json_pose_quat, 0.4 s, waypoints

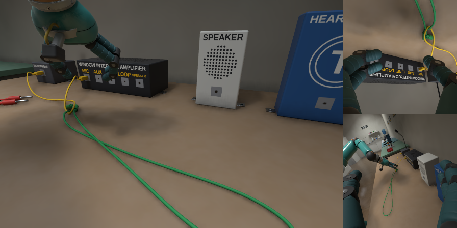R 482 -215 343, 19 98 -7, 94 -20 -29, 126, tips 0 -75 146, 12 74 147, -12 74 147. L 455 338 103, 51 31 -80, -46 89 5, 67, tips 0 49 146, 12 -35 137, -12 -37 138. Base. Head 23 24. Camera 187 36 171, 84 35 -41, 39 -92 0
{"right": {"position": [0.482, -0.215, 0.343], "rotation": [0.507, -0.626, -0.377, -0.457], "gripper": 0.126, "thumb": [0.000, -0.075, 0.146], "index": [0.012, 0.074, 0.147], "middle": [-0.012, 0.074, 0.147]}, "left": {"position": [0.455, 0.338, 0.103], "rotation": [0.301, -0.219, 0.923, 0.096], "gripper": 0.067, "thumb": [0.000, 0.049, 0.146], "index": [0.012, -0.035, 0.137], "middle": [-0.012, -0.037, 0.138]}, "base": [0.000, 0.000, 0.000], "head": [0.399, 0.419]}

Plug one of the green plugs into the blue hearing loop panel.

{"left": {"position": [0.437, 0.352, 0.080], "rotation": [0.230, -0.375, 0.897, 0.029], "gripper": 0.037, "thumb": [0.000, 0.032, 0.131], "index": [0.012, -0.022, 0.131], "middle": [-0.012, -0.022, 0.130]}}
